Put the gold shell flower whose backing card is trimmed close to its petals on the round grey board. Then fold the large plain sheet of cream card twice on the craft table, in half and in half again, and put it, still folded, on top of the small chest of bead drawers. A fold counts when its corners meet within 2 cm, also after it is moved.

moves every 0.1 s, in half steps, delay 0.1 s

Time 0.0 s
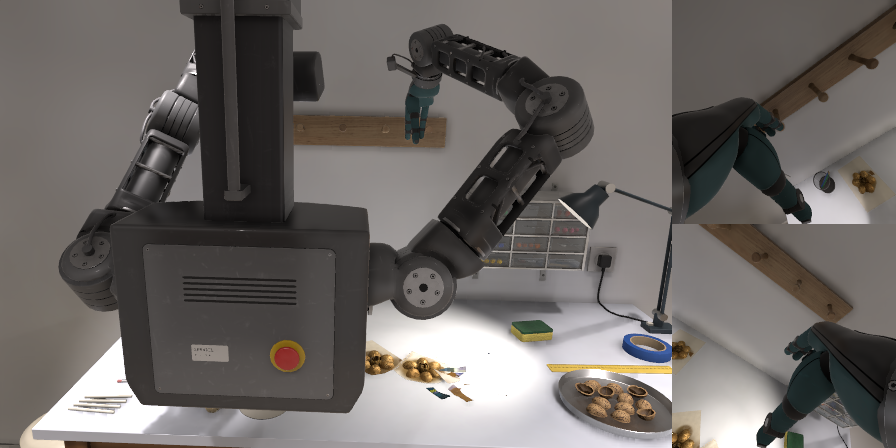C514 R548520542500600499505501600096t515488623i521606624m504606625r487607622e585504441 L448498575500600499496499400096t515512623i521394624m504394625r487393622e425511490

hold
R500496500 L500496500e500496500
R500486500e500486500 L500486500e500486500
R500470500e500470500 L500470500e500470500
R500456500e498458500 L500456502e504452493
R500444500e498450500 L500444502e507440488
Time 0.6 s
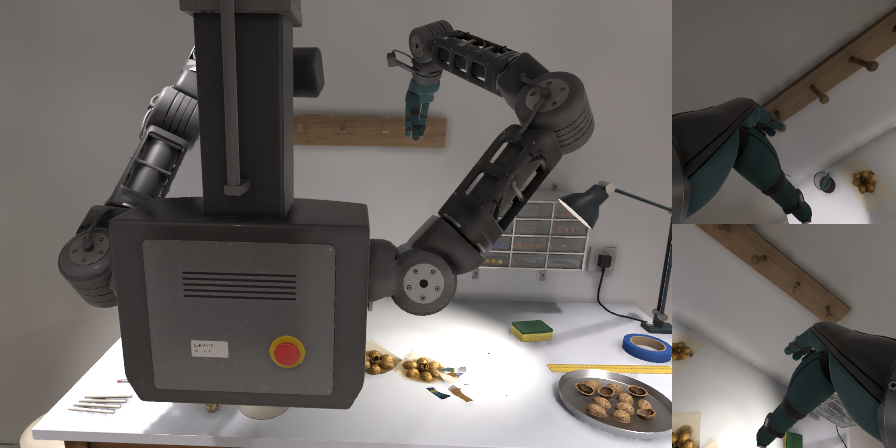C514 R548517541500600499505501600096t515488623i521606624m504606625r487607622e585501441 L448495575500600499496499400096t515512623i521394624m504394625r487393622e425508490

R500440500e496448501 L500438502e505440488
R500446500e498450500 L500444500e501446496
R500452500e498452500 L500448502e500452500
R500452500e500452500 L500450502e500452500
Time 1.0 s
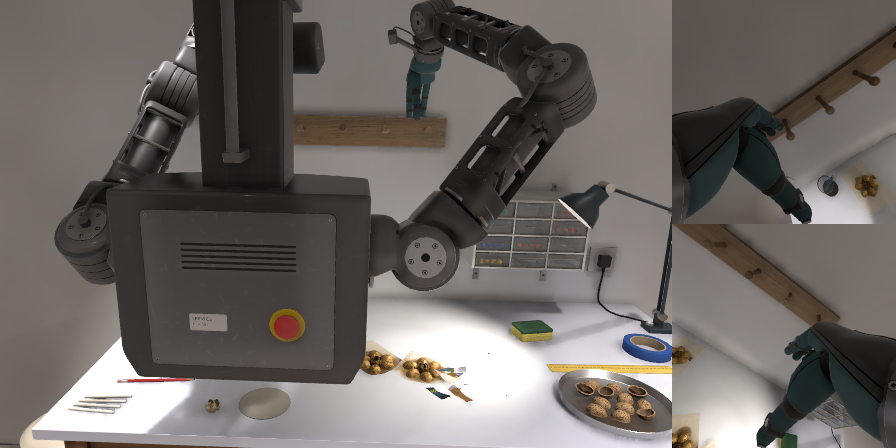C514 R548506541500600499505501600096t515488623i521606624m504606625r487607622e585491442 L448484575500600500496500400096t515512623i521394624m504394625r487393622e426496488

R500448500e498450500 L500446502e500450498
R500448500e498450500 L500446502e500450498
R500452500e500452500 L501448504e500452500
R500456500e502452500 L501454504e500454502
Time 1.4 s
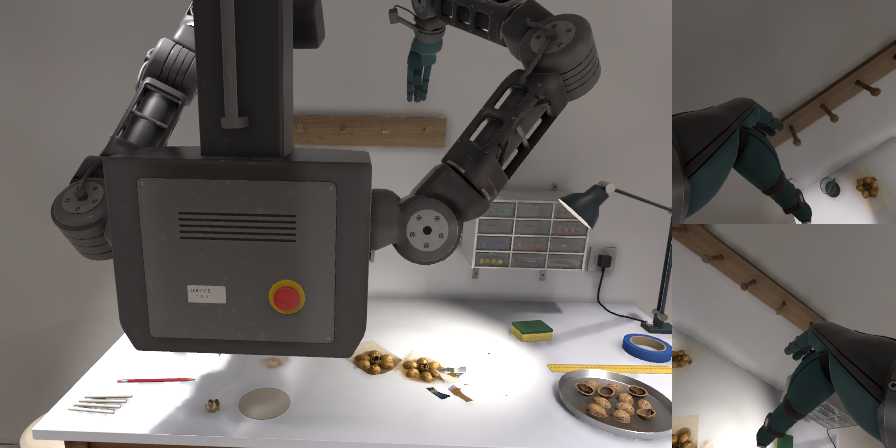C514 R548496541500600499505501600096t515488623i521606624m504606625r487607622e585481442 L448474575500600500496500400096t515512623i521394624m504394625r487393622e426486488

R500464500e503454497 L500464502e495464514
R500478500e503470497 L500476502e493480514
Le494494510
hold
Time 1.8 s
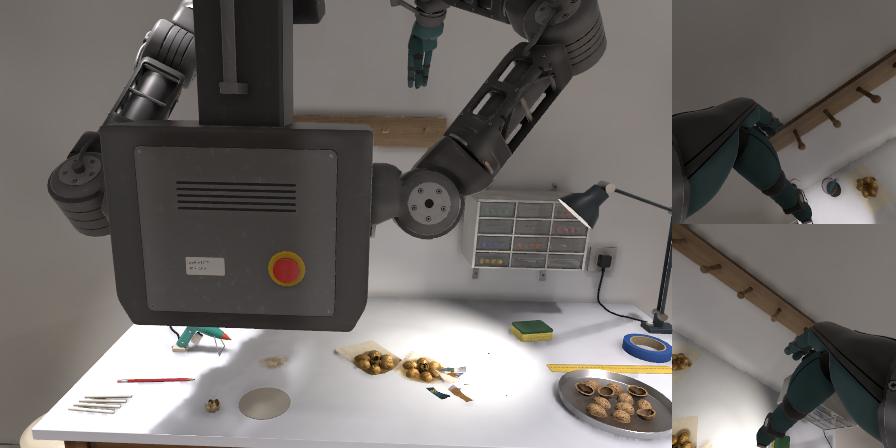C514 R548488541500600499505501600096t515488623i521606624m504606625r487607622e585472441 L448466575500600499496499400096t515512623i521394624m504394625r487393622e425479490

hold
hold
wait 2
Li499500500m500505500r500501500
Li497500500m500529496r500518501
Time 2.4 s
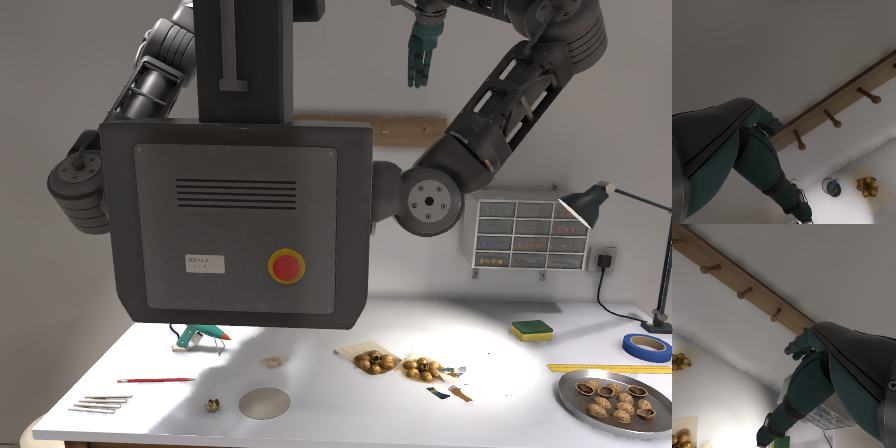C514 R548489541500600499505501600096t515488623i521606624m504606625r487607622e585472441 L448466575500600499496499400096t515512623i521394624m504394625r487393622e425479490

Li495500500m501554477r501547490
Li495500500m502553460r502563461
Lm502533455r502546449
Lm501511470r502520456
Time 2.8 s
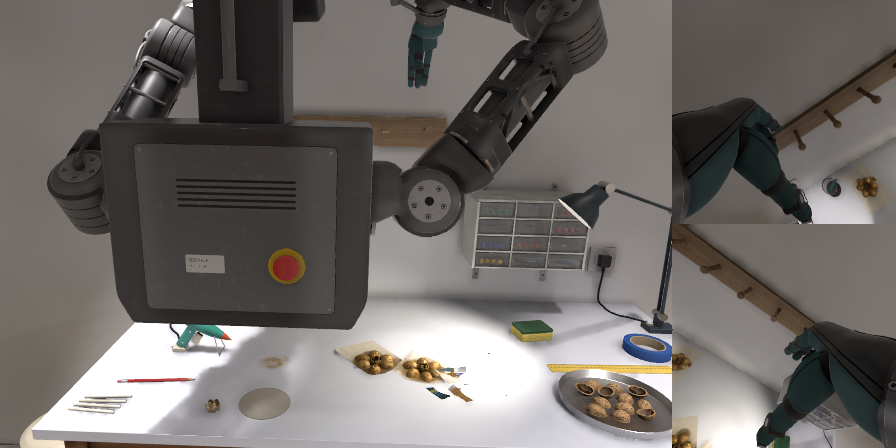C514 R548489541500600499505501600096t515488623i521606624m504606625r487607622e585472441 L448466575500600499496499400077t515512623i517395624m505445605r488440611e425479490

hold
Lr500500492
hold
hold
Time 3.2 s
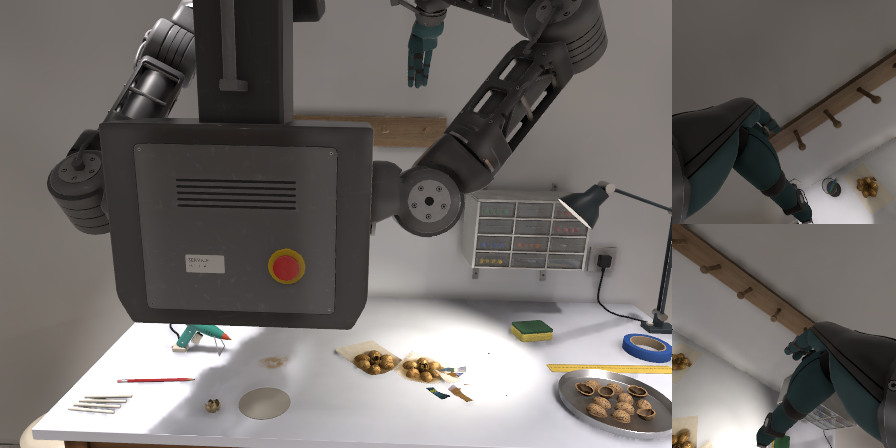C514 R548489541500600499505501600096t515488623i521606624m504606625r487607622e585472441 L448466575500600499496499400072t515512623i515395624m506456575r490460567e425479490

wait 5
R504502501500500502500
R511506501501498506500
R519510502504498509500
R525514502505498511500
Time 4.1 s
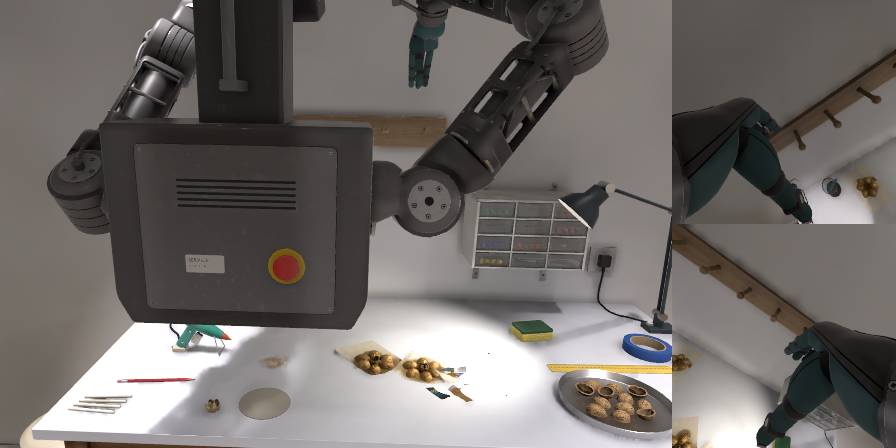C514 R548489542498600500504500600096t515488623i521606624m504606625r487607622e586473441 L448466575500600499496499400072t515512623i515395624m506456575r490460566e425479490

R529518501506498515500
R533522502507496519500
R535526502510496522500
R537530501510496524500
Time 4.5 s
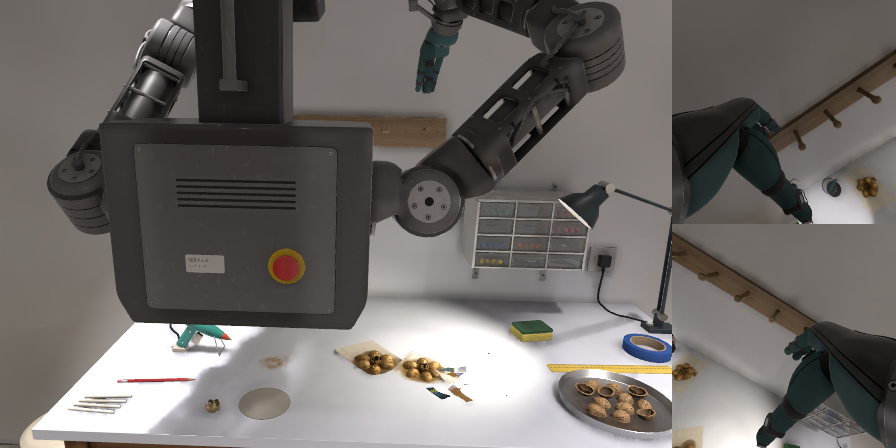C514 R553492542488599504503497600096t515488623i521606624m504606625r487607622e594480439 L448466575500600499496499400072t515512623i515395624m506456575r490460566e425479490

R535536500513494526500e550564477
R533540500513494530500e550572475
R529542499514492532500
R523542501517492535500
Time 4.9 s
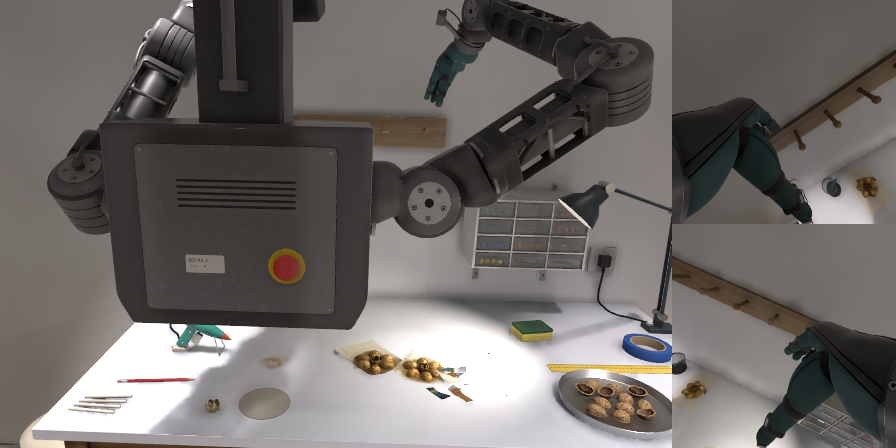C514 R560499542471595511500489599096t515488623i521606624m504606625r487607622e604492435 L448466575500600499496499400072t515512623i515395624m506456575r490460566e425479489

R516546500517492535500
R517566502516494531500
R518606508509496520500e529612485
R512650514505498511500e522616488
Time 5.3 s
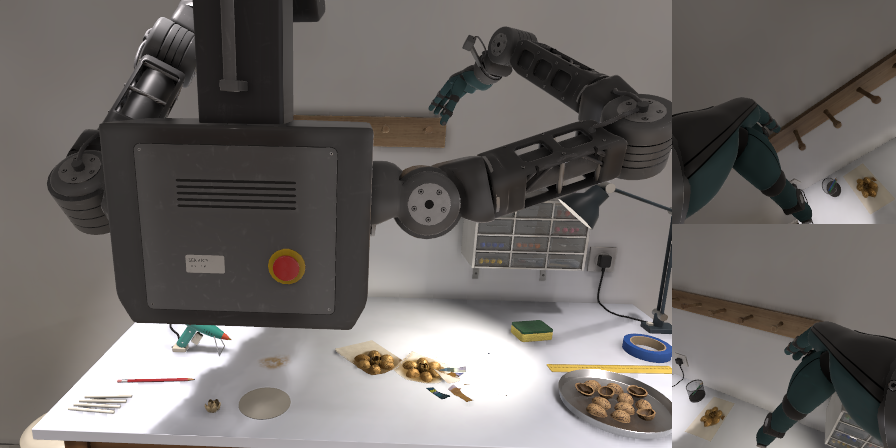C514 R563509543449584519499477597096t515488623i521606624m504606625r487607622e613513432 L448466575500600499496499400072t515512623i515395624m506456575r490460566e425479489

R491670513503494503500e511618493
R475678506501488496500e502622501
R475686500497484480500e494618508
R482694494493478465500e485614514
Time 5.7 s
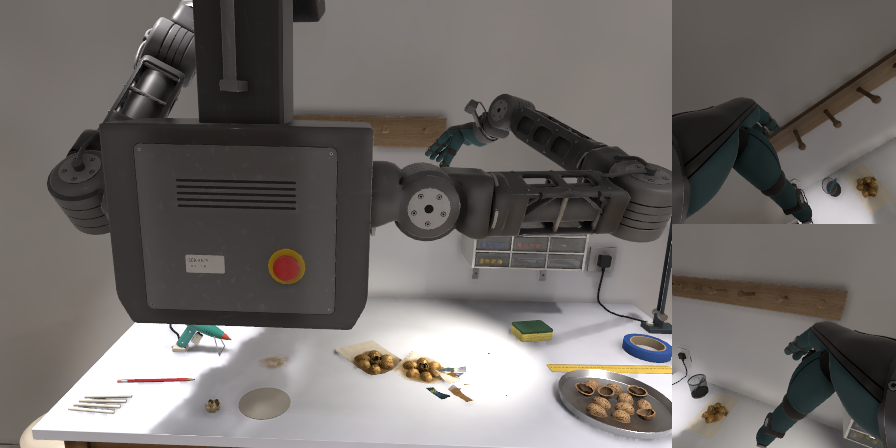C514 R562540545445581519496475597096t515488623i521606624m504606625r487607622e615536430 L448466575500600499496499400072t515512623i515395624m506456575r490460566e425479489

R479692489491474457500e478606518 L500500500e500502500
R468678485493470454500e473596523
R459656483494468458500e469586526
R451632485497468462500e467576527
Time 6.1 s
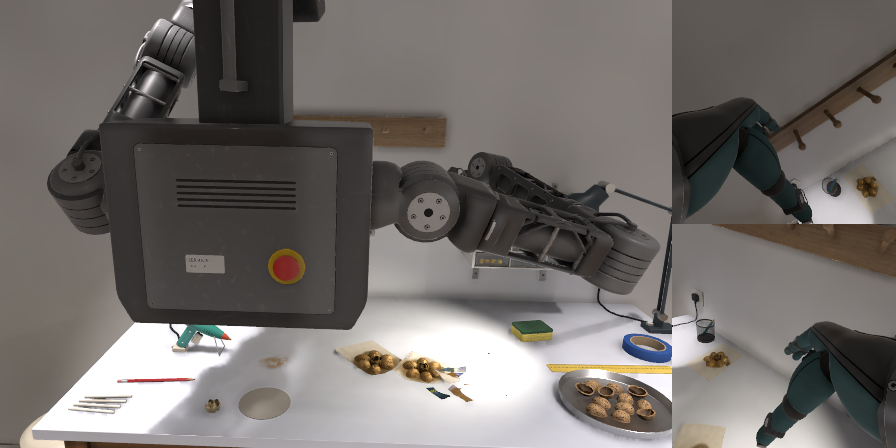C514 R557578542466594507473483595096t515488623i521606624m504606625r487607622e611558434 L448466575500600499496499400072t515512623i515395624m506456575r490460566e425479490

R447610486498468466500e465568527
R447588486499470469500e467558527
R450568488500474475500e471546524 Le498500500
R458552490502480481500e476536518
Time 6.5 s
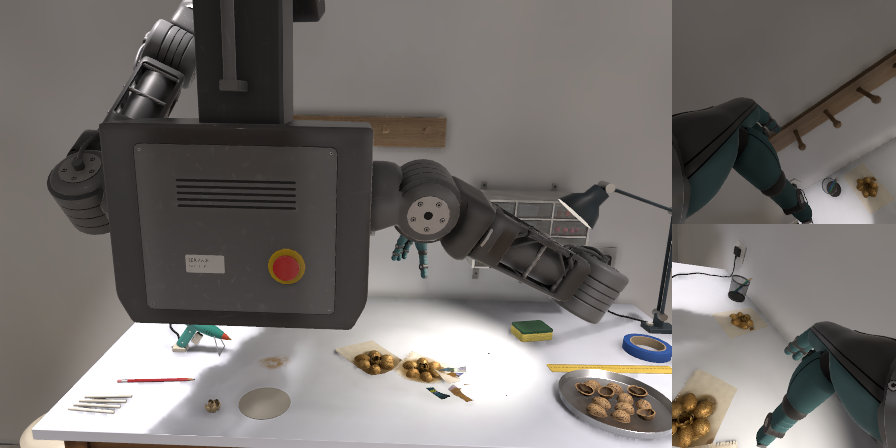C514 R548602539488599500450494586096t515488623i521606624m504606625r487607622e605572439 L448466575500600499496499400072t515512623i515395624m506456575r490460566e425479490

R468538494501484485500e481526515 Le497504505
R478524495500488490500e486518512
R489510499 Le496506507
hold
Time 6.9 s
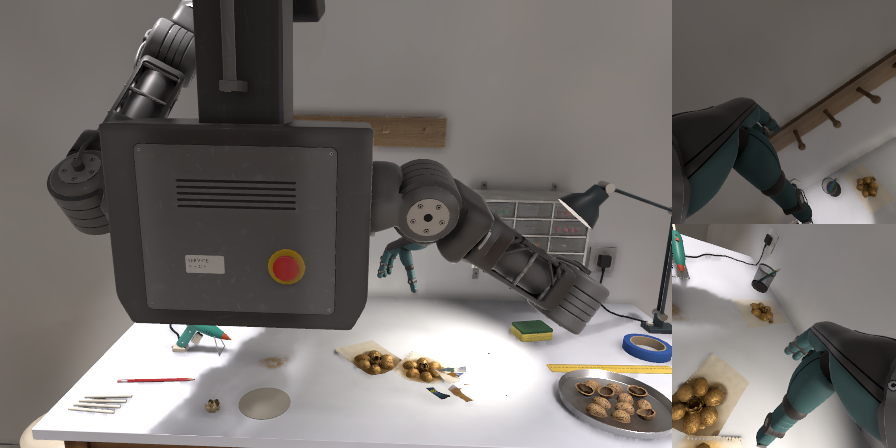C514 R541610537499600500439500580096t515488623i521606624m504606625r487607622e601578442 L448466575500600499496499400072t515512623i515395624m506456575r490460566e425479489

R500500500
hold
hold
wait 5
L500510500t500490501i500516501
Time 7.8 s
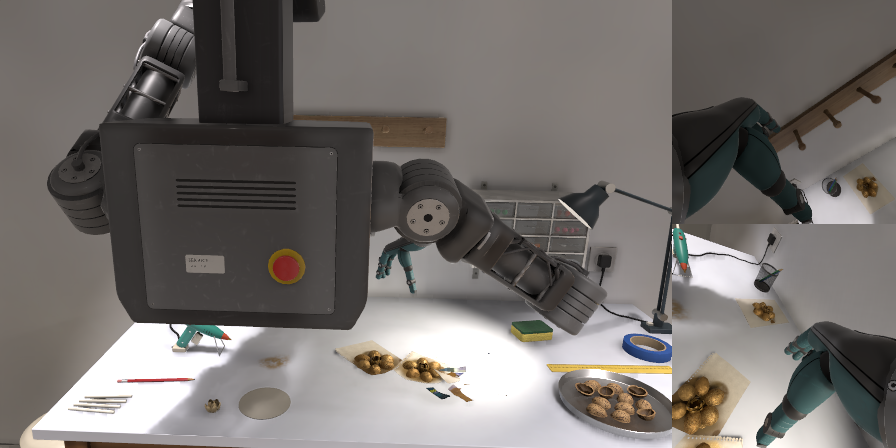C514 R541611537500600500439500579096t515488623i521606624m504606625r487607622e600578442 L448466575500600499496499400072t515512623i515395624m506456575r490460566e425479490

L501526498t500488501i500517498e449566562
L501540496500502500500t500487501i500515496e442574564
L506556492t500490497i501514483e439574552
L508578490498504499500t500489491i501512485e429582548
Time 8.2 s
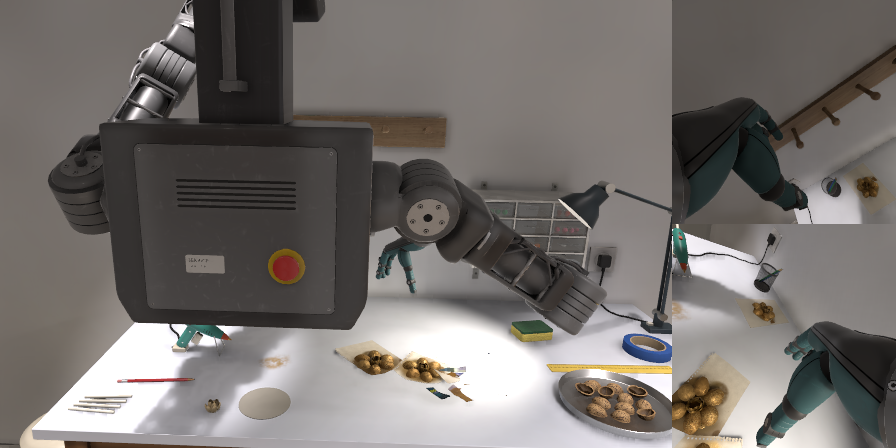C514 R541611537500600500439500579096t515488623i521606624m504606625r487607622e600578442 L448471575500600500495500400050t515499624i515413621m506456575r490460566e417489499

L507600488498504499500t501487483e416588543
L509612485498506500500t500490485e413582530
L511618485498506500500t499495495i500502499e413572515
L510620483498506499500t499491500i501510497m500500497r500500498e415560505
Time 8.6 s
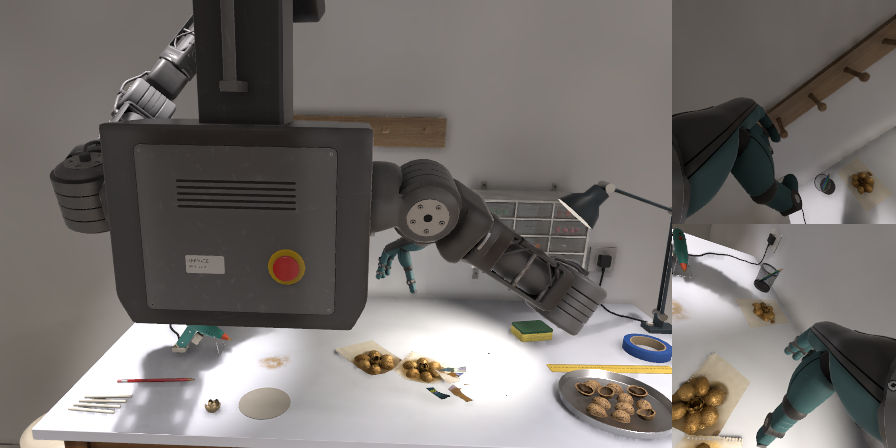C514 R541611537500600500439500579096t515488623i521606624m504606625r487607622e600578442 L450491572499600500492500400029t516485608i516424607m506456575r490460566e402505507

L508618484t500499500i500502500m500500499r501500500e426562502
L509618485500504498500t501493496i501506498m500500498r500500498e440572500
L511618485500506498500t501501497i499494502m500500501r500500501
L509618485498506500500
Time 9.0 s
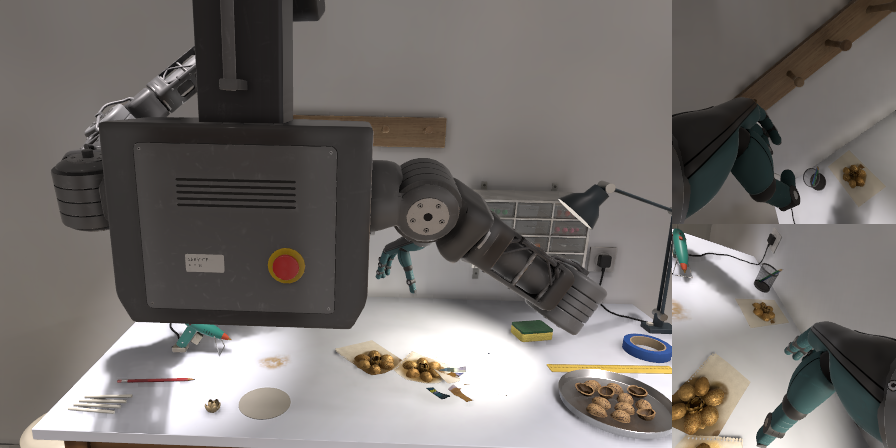C514 R541611537500600500439500579096t515488623i521606624m504606625r487607622e600578442 L452514569500600500489500401021t516479608i517430606m506456573r490460565e387518508

L509616485498506500500
R500500500 L509616485
L509618485500504498500
L508618484500506498500e467560483
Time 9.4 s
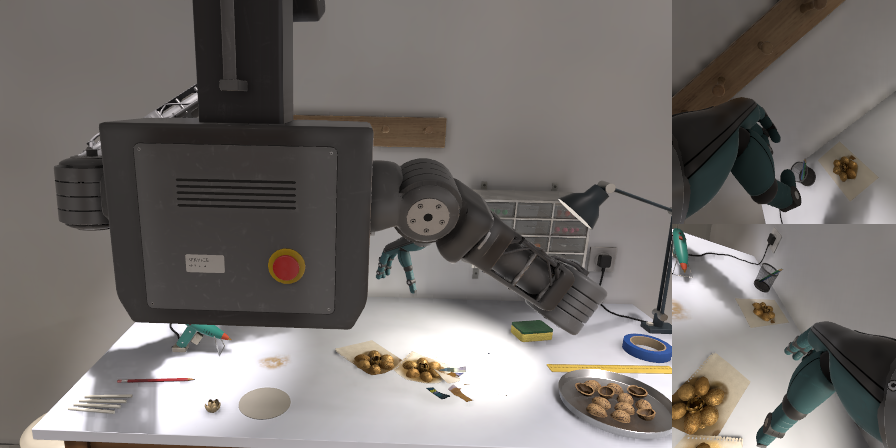C514 R541611537500600500439500579096t515488623i521606624m504606625r487607622e600578442 L453537566500600500486500401026t516481607i516424608m506456574r490460566e380534507

L509618485500506500500
L509616485500504500500
L509616485500504500500
L510618483500506500500e486566477
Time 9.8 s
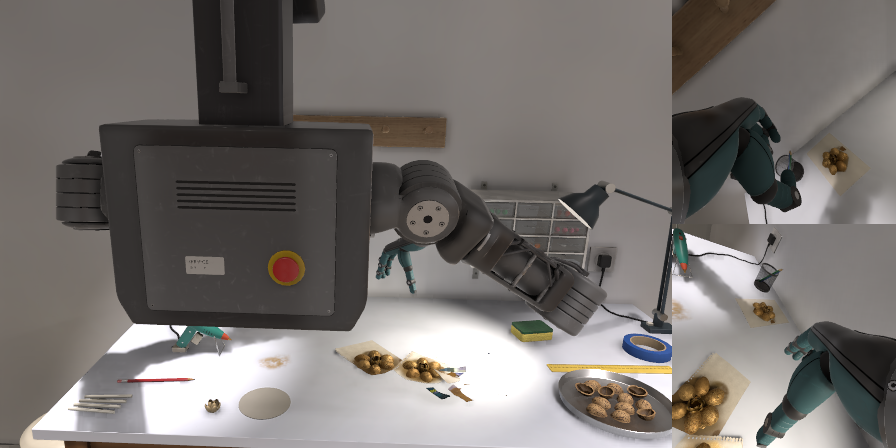C514 R541611537500600500439500579096t515488623i521606624m504606625r487607622e600579442 L455561563500600500483500402026t516481607i516424608m506456574r490460566e374546503

L508618484500506500500
L508618484
L509616485500504500500
L509616485500506500500
